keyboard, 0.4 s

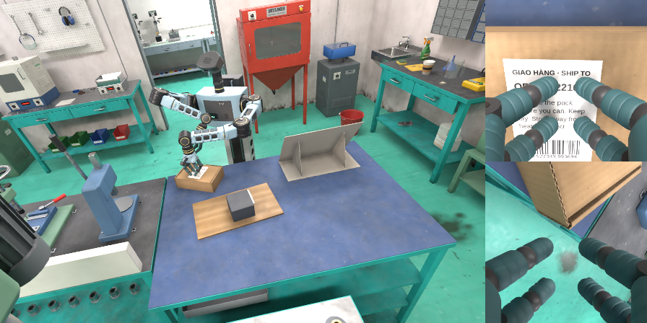R -423 813 1287, -54 73 -41, -43 -66 -61, 18, tips 19 -17 131, 19 17 131, -19 17 131, -19 -17 131. L -386 851 1121, -1 100 -3, -94 0 33, 12, tips 18 14 131, 19 -14 131, -19 -14 131, -19 14 131. Base. Camera 936, -8 58 81, 99 13 0

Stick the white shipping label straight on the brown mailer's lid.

R> s1 L> d13 r56 s2 z28 thumb 0 13 0 index 0 -14 0 middle 0 -14 0 ring 0 14 1
